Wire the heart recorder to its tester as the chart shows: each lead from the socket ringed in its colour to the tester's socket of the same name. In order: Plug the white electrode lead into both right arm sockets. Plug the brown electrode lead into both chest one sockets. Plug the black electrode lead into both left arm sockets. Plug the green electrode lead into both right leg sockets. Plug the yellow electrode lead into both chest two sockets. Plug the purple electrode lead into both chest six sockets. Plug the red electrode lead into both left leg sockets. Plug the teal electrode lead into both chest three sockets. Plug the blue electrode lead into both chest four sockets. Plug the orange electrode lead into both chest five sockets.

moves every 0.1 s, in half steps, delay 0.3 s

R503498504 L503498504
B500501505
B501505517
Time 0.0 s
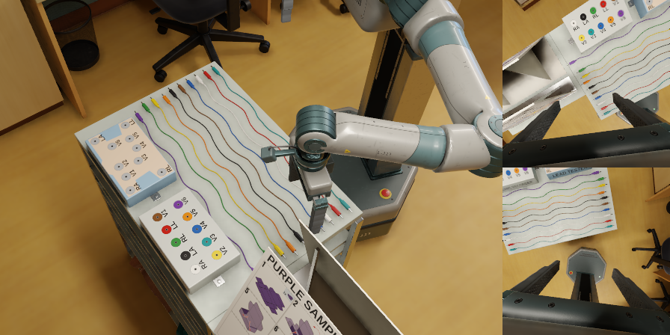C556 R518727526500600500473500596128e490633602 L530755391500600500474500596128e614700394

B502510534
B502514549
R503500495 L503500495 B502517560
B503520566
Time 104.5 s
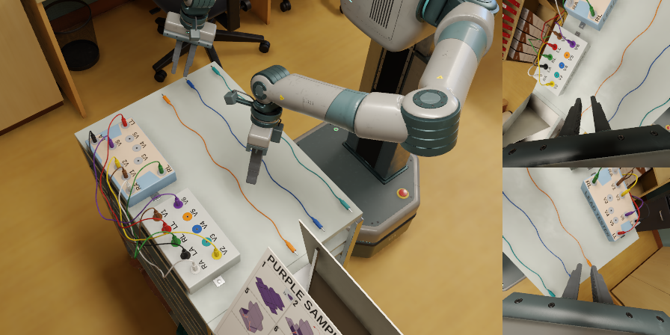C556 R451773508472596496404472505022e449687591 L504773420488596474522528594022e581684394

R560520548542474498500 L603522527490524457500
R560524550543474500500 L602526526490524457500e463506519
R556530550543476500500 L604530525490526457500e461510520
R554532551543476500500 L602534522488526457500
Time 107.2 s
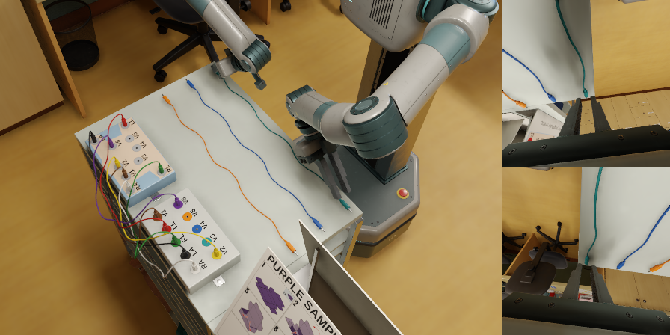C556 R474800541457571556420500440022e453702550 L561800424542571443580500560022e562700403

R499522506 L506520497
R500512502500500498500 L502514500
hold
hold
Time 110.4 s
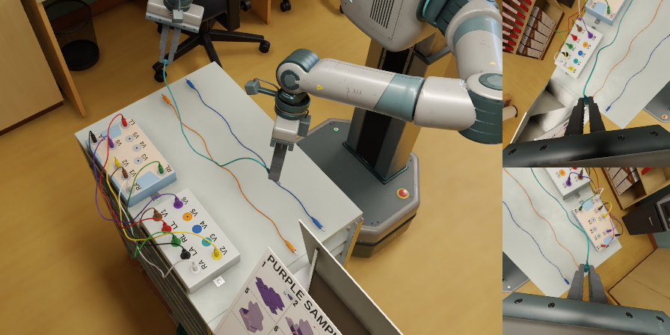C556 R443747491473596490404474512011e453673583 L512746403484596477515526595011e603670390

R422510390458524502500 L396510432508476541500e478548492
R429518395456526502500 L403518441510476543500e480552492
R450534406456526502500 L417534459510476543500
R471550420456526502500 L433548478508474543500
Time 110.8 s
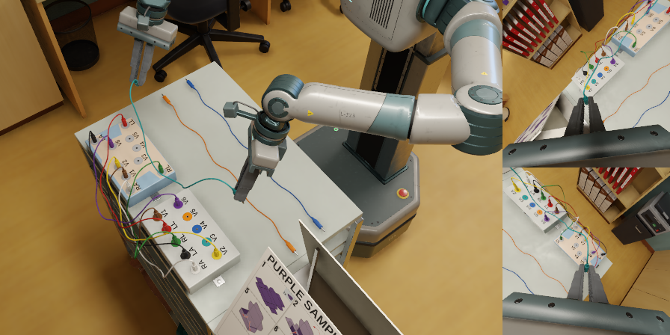C556 R427747471470591473407479531011e451678576 L492746389466591478495521598011e600676389

R506574444458524504500 L459572510508476541500
R536594467462522503500 L485594537507478537500
R554612482466518502500 L500612553508482533500
R550620485471514499500e494606501 L501620551508484529500e502600491
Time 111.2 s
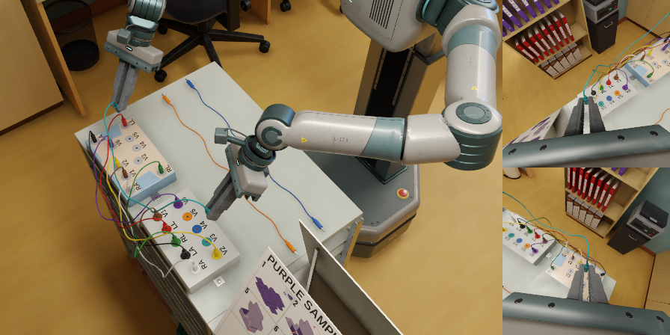C556 R418753456464582456414489550011e450687571 L478752382448582477476512596011e598685387

R525622483480510500500e500600488 L491622530506490519500e497566494
R500618480e506586478 L481618508e472580505
R491594485 L481592497
R493564495 L491564496
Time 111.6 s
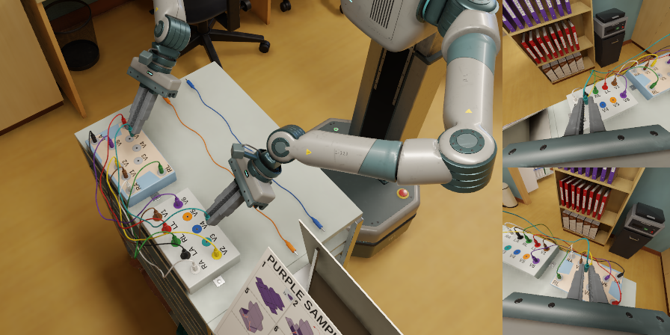C556 R425771451457572446420498560011e448702572 L477771389436572474464502593011e600700385

R500534500 L500534500
R503516504 L505518503
R503508504 L503508504
R502506502 L500506502
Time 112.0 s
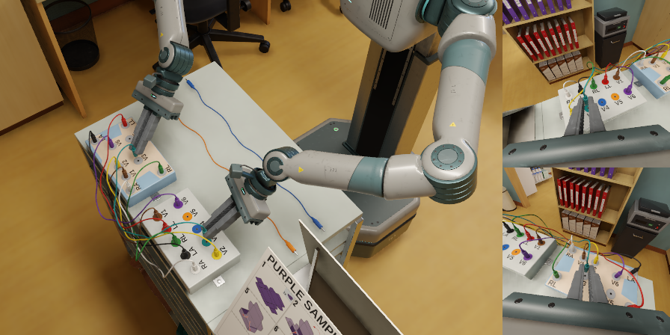C556 R424787449457571444421500562011e449715569 L474786388435571474463500593011e597711386

hold
hold
hold
hold
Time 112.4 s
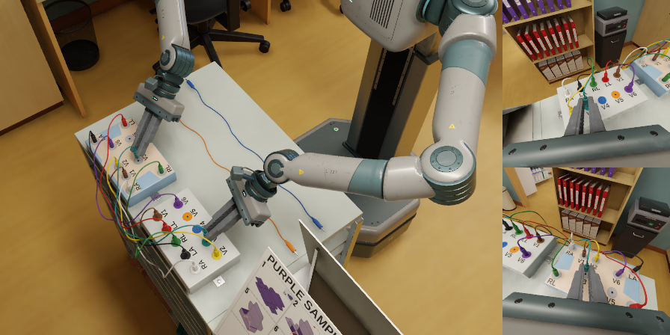C556 R424789449456571444421500562011e449717569 L475788389435571474463500593011e597713386

hold
hold
R501498504
hold
R501496504
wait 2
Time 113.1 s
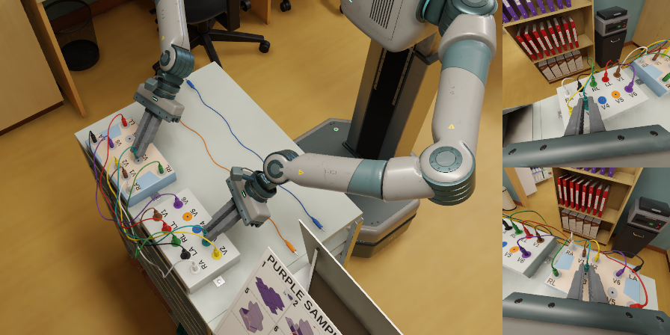C556 R424789449456571444421500562011e449717568 L474789389435571474463500593011e597713386

R501500504 L501502504
R501504506 L501508504
R501508506 L501512504
R503510504 L501514504
R502512502 L501514504
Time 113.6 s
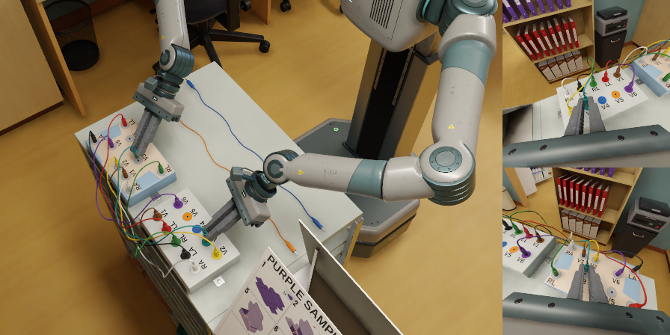C556 R424789449456571444421500562011e449717569 L474789389435571474463500593011e597713386

R502512502 L502514502
R500510502 L502510502
R500506502
hold
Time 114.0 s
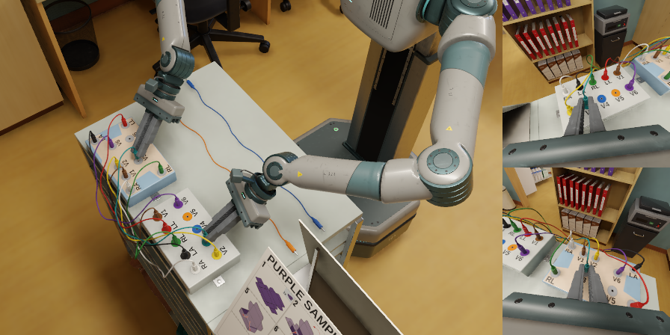C556 R424791450456571444421500562011e449718569 L474791389435571474463500593011e596715386

R500504502
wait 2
R500516502 L500514502
R500526502 L500526502
R500536502e504518489 L500536502
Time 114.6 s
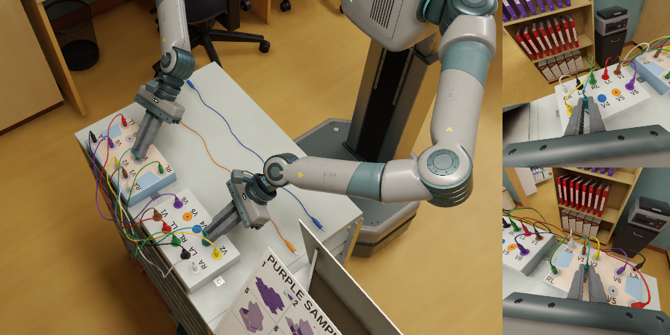C556 R424792450456570444421500562011e449719569 L474792389434570473463500593011e596716386

R501536504e504516489 L502536502
R500536502 L502536502
R500530502
hold
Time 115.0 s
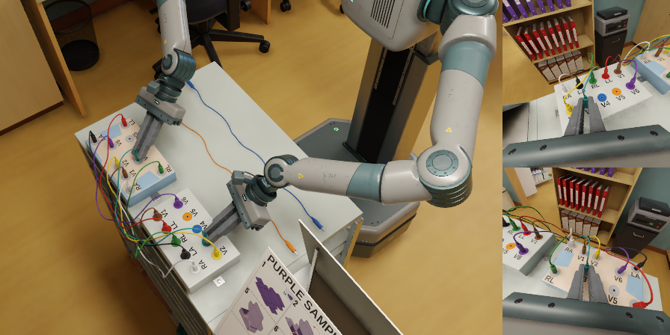C556 R424793450455569443421500562011e450721569 L474794389433569473463501593011e596718386

hold
R501516504 L503516504
R501506504 L503506504
R501500504 L503500504
R501496504 L503496504
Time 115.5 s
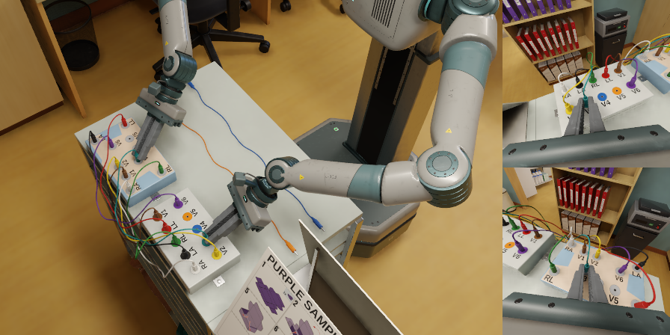C556 R424794450455568443421500562011e450722568 L474795389433569473463501593011e596720387

L503494504
R501494504
hold
hold
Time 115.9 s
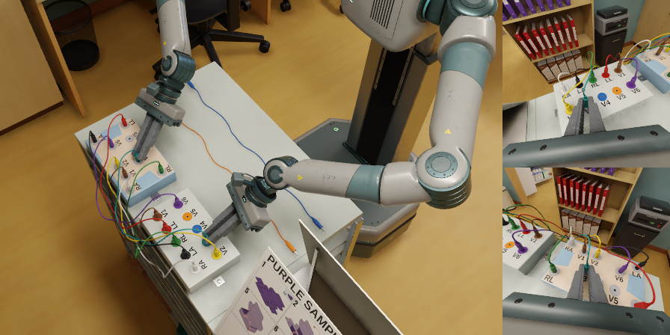C556 R424794450456570444421500561011e450720569 L474795389434570473463500593011e596718386

R501494504500500500511 L503494504500500500511
hold
L502496502
hold
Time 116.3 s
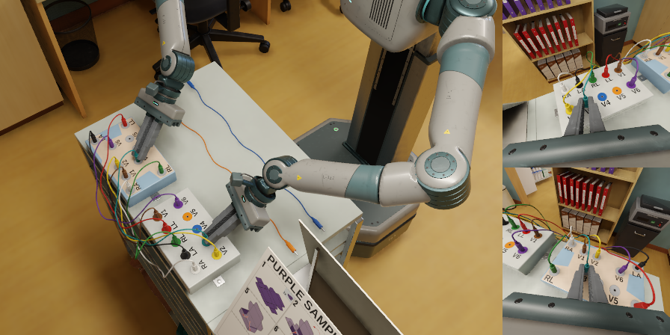C556 R424794450457571444421500561011e450720569 L474795389435571474463500593011e596718386

R508490509502498500500 L511488504500500498500e498484498
R519466525506496501500 L529466511499504494500
R535438544513492502500e491440526 L551438523498508488500
R551418564520488500500e490414532 L571418533494514481500
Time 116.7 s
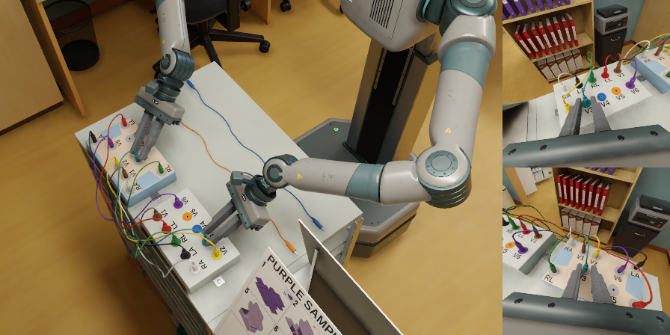C556 R424794450457571444421500561022e450720569 L474794389434571474463500593022e596717386

R554418573531482500500 L578418538492518471500
R554434573536478499500 L575434541491522463500
R549452566542476498500 L565452541490524459500
R544468561544476498500 L556466540490526457500
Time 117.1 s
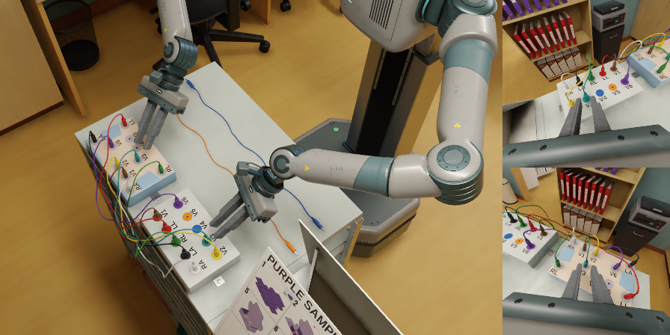C556 R429786456458574447419496558022e448711573 L481786392438574475466504594022e601709385

R541476555544474498500 L550474539490526457500e468434514
R541480555544474498500 L548480538488526457500e461438518
R541482553542474498500 L546482538488526459500e453446521
R539486554543476500500 L547486536488526457500
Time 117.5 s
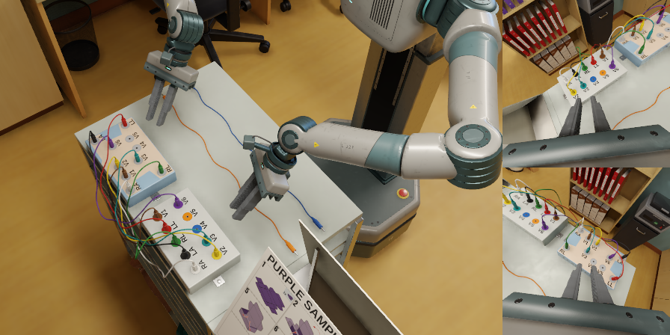C556 R437776467465584459412485545022e448697576 L493776398451584478482515597022e602695385

R537490554543476500500 L545488534490524457500
R534494553545474500500 L547494532490524457500
R533498555544474498500 L548498530490524459500
R533502557542474498500e513474459 L548502530488526459500
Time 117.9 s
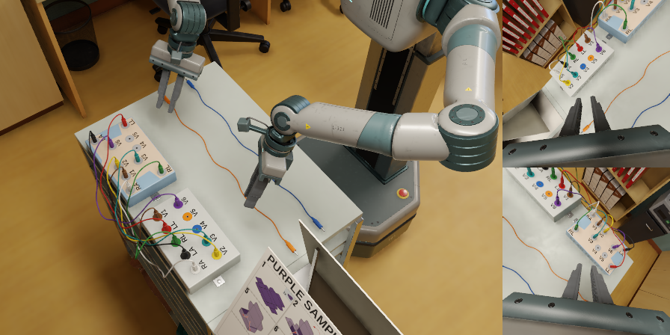C556 R444773476470592476406476526022e450687573 L501773404469592478501524597022e596685388

R531504559543476500500 L550504527488526459500
R530508562543476500500 L552508527488526459500
R528512564543476500500 L553512525488524459500
R526516564543476500500 L553518523488524459500e441492531
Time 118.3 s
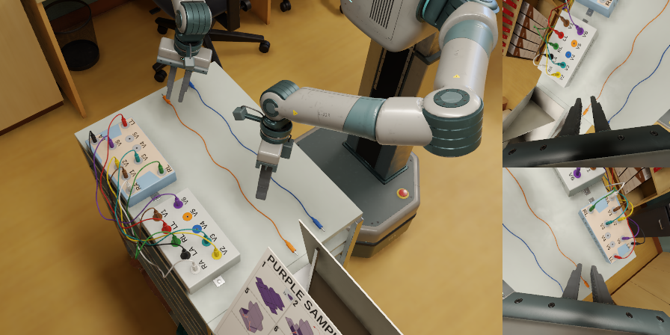C556 R449773485473596496404473505022e451682568 L509773409489596475522527594022e589680391

R526520564543474500500 L555522520488524459500
R525526567543474500500 L555524520488526459500
R523530569543474500500 L558528518488526457500
R521532569543476500500 L558532516490526457500
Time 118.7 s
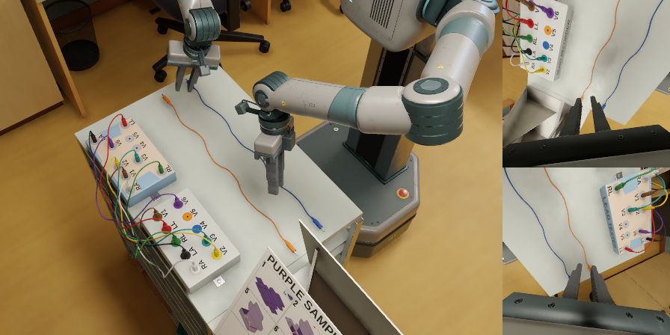C556 R454775496472595516405474484022e453680562 L517775413507594468542526587022e580678396

R519536570543476500500 L559538511490524459500
R513542571543476500500e508528456 L558542507488524459500
R505554570541476500500e506538458 L558554497489524461500
R493568572541476500500e503554463 L558568483489524461500
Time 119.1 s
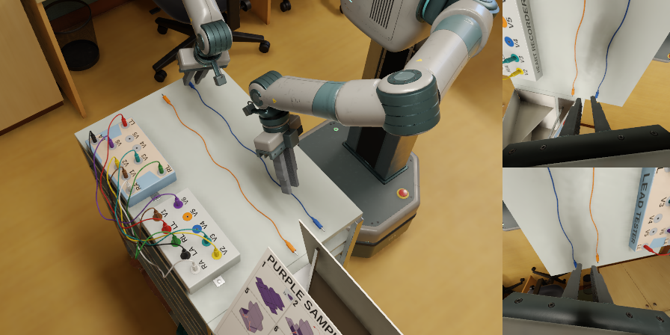C556 R458780507468588534409481463022e454682555 L527780416524588459561519577022e571679401

R482576566535480500500e502564467 L551574470492520467500
R475572553526484499500 L542572466493516475500e484578499
R478552537516490499500 L529554470495510483500e500570490
R490528520508494500500 L517530483e506552489
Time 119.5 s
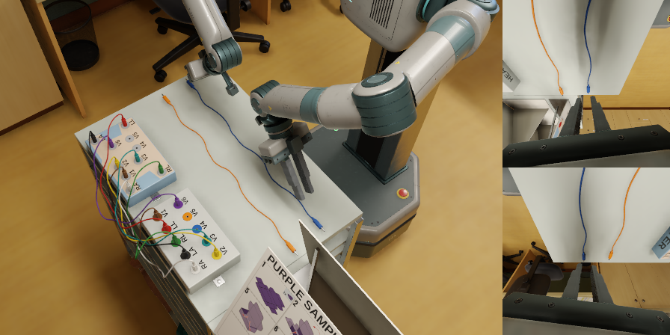C556 R459789519462578550415492447022e455688549 L537789416537578449574508566022e562686405

R498510509
hold
L502500502
hold
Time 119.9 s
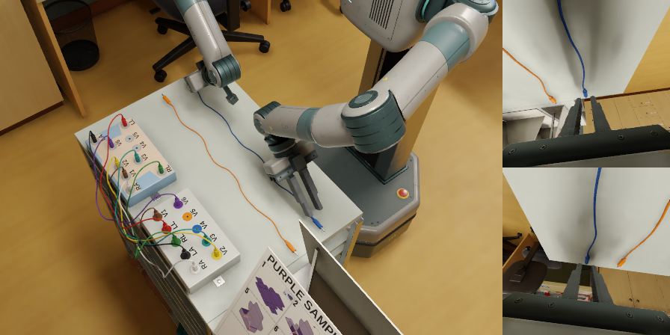C556 R455800526458571557420500441022e455696546 L542800411543571444579500561022e561697404

hold
hold
hold
R502498500
hold
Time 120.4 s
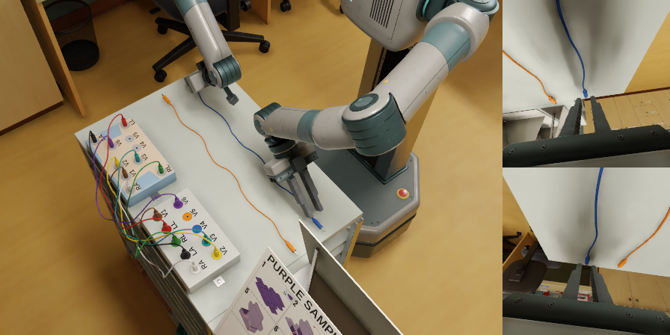C556 R455800527458571556420500440022e455696546 L542800410543571444580500561022e561698404

hold
R497510507 L509508492500502500500
R492522514e491532518 L514520485500504500500
R489532518e487550527 L517530481
R491534516e488552525 L513532483
R494528511 L508526490
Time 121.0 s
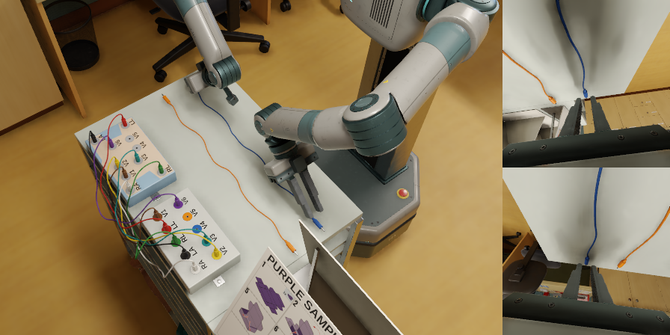C556 R455801527458571556420500440022e455696546 L543801410543571444580500560022e561698404

R499524506 L506522497
R500512502 L504512499500502502500
hold
hold
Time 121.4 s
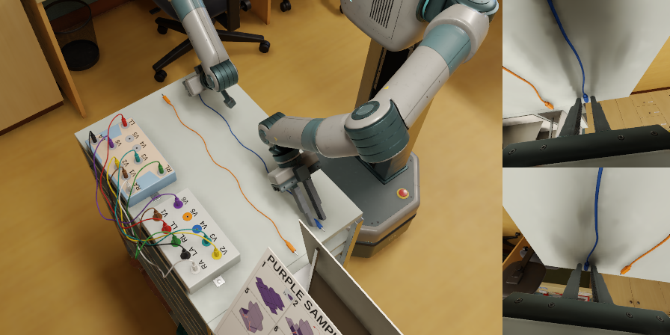C556 R453807529458571557420500440022e453703550 L545806407542571443581500559022e563701402

R502504502500498500478 L502502502500500500479
hold
hold
R500504502
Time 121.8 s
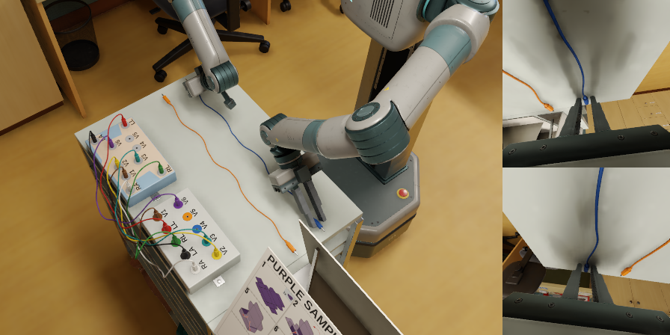C556 R453807529458571557420500440022e453705550 L545807407541571443581500559021e563702402

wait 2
R500474500496504499500 L500472498501498504500
R500442498489506498500 L498440498502494510500
R498402490482512499500 L488402500505490517500
R500382480476516500500e492410554 L481380506506484523500e551408478
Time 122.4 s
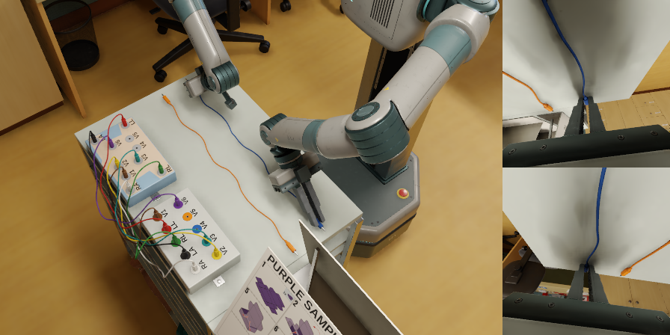C556 R453807529457570557420500440011e454705549 L545807407542571443581500559011e563703402

R498374466467520500500e497408558 L467374506508480531500e556406481
R496376456464522501500 L457376508509476535500e558412485
R492382449461524499500 L449382508511474539500e559426487
R492386447459526500500 L444386506511474539500
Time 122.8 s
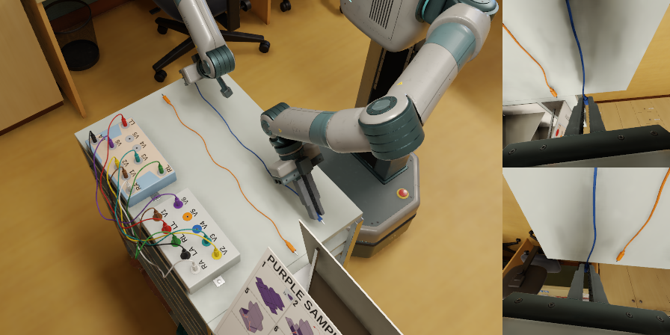C556 R452794527460576552417495444010e452694556 L543794407538576447578505563011e569692399

R488394445459526500500 L442394505511474539500
R485402444460526501500 L439402501511474539500
R476414439460524501500 L434414494512476541500
R470424436460526501500 L431424489512476541500
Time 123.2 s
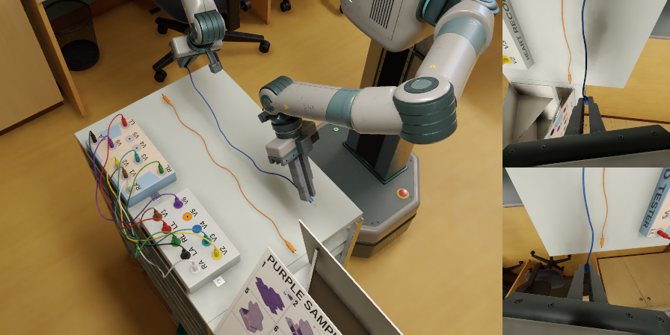C556 R451774519467586539410484459010e452680567 L535773408527586456565517574011e580677396

R461434434459524500500e502484530 L425436481510476541500e529484494
R455444433457524500500e500490524 L420444476510474541500e520490496
R450452430457524500500 L415454471510474541500
R444460429458526502500 L411458468512474541500
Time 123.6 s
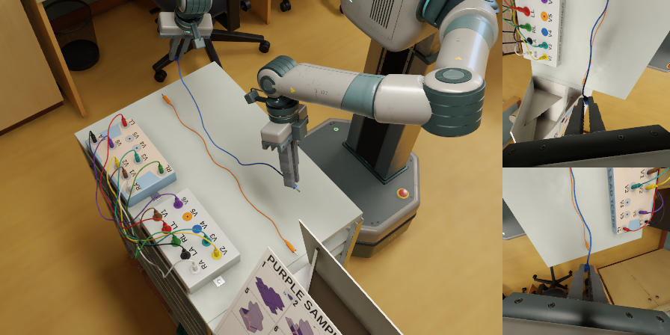C556 R447758508471593522406476478010e453674575 L523758407512593466548525584011e589671394

R439468426458526502500 L409468462512476541500
R435476425458524502500 L407476459510476541500
R431482423458524502500e494526499 L404484457510476541500e493526493
R431490423458524502500e493528495 L404490457510476541500e489526496
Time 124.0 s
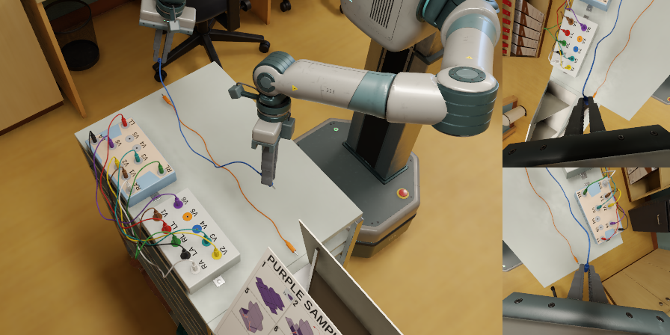C556 R439750497473596503404473499010e453673579 L509750403495596472528528592011e592670393

R433494425458526502500e493532493 L405494459510476543500
R440502428458524502500e491538494 L409500462510474543500
R449510432458524502500e489544498 L415508471510474543500
R458518437458524502500e489546498 L425520480510474541500
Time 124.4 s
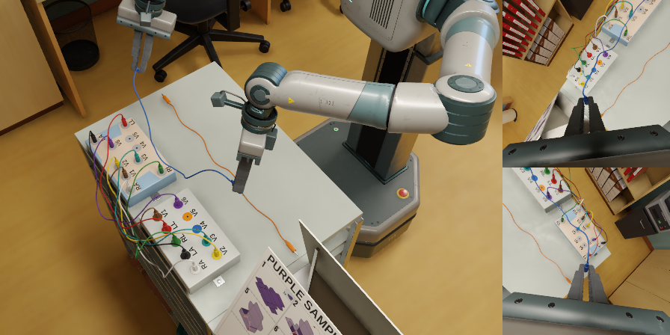C556 R427746483472594483405475520010e452676580 L492746395476594477508526596011e591674392

R475534444456526502500 L436534494510476541500
R493550452458526502500 L449550508510476541500
R522574465460524501500 L471572530509476539500
R547592477462520501500 L491594550509478537500
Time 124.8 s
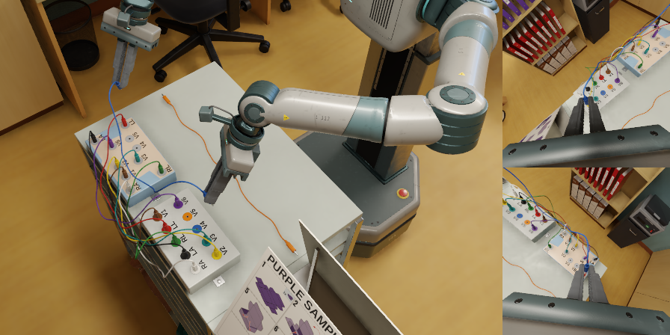C556 R417748471467588466410482539010e450682579 L477747390458588477487519597011e590680391

R556610485465518500500 L501610559508482533500
R548616487471516499500e494602503 L499618551508486529500e502572491
R525620481482510499500 L489620529506490519500
R500614480e503562481 L481614506e477594506
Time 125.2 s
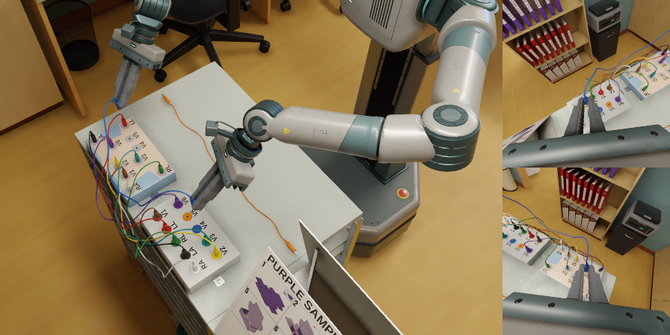C556 R418759464460578451417492555010e448694581 L470759393443578475470508595011e591690389

R491590485e504562477 L485592495e481588508
R493560493e504546487 L495564493
R500536500e503534493 L502534498
R503518504e501514496 L502516502
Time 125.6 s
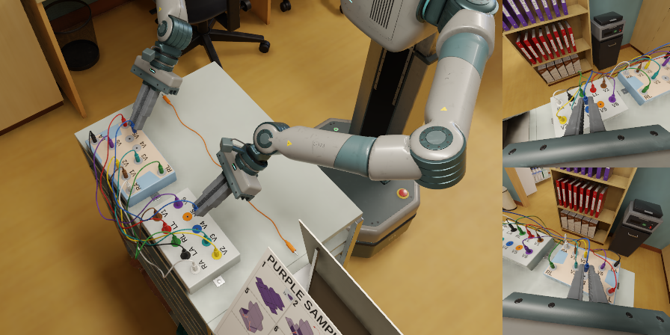C556 R423780461457571445421500561011e448709581 L468779398435571473463501593011e589705388

R502508502 L503508504
hold
R500502500
hold
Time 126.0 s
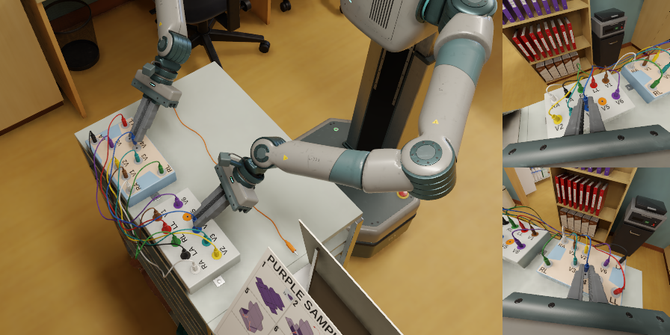C556 R422788460457571444421500561011e448715579 L467788397434570473462500593011e588713389

L502498502
hold
hold
R502498502
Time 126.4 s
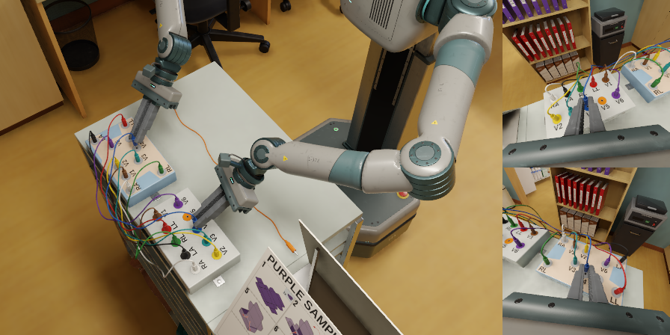C556 R422789460457571444421500561011e448715579 L467789397435571473462500593011e588713389

hold
hold
R503498504
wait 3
R502500502 L502502502
R503504504 L503508504
R503508504 L503512504
R500510502 L502512502
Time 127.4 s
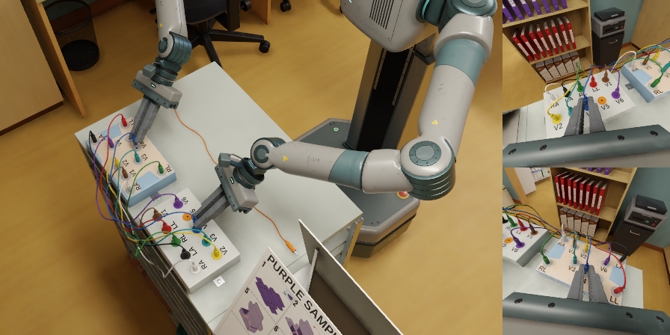C556 R422789460457571444421500561011e448716579 L468789398435571473462500593011e588713389

R500512502 L502512502
R502512500 L502514502
R502510502
R502506502
